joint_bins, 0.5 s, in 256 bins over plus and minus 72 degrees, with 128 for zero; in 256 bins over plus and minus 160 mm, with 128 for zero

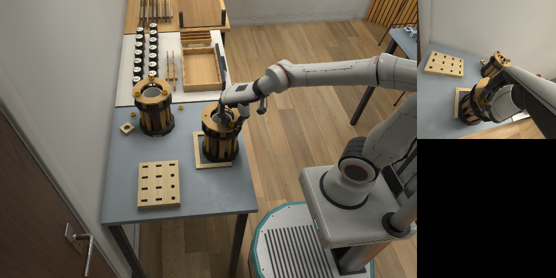R joints 40 -17 134 4 29 -23, 434 -257 1055, 2 0 -100, 84 -54 2, 13, tips 16 49 176, 34 82 178, 9 85 178, -14 60 80, -31 59 73. Torso joints 528. Base. Camera 618 544 1950, -8 -63 -77, -99 12 0

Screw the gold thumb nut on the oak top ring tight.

124 127 128 111 128 153 0 130 128 127 128 128 128 128 128 127 128 128 128 128 128 128 128 128 128 128
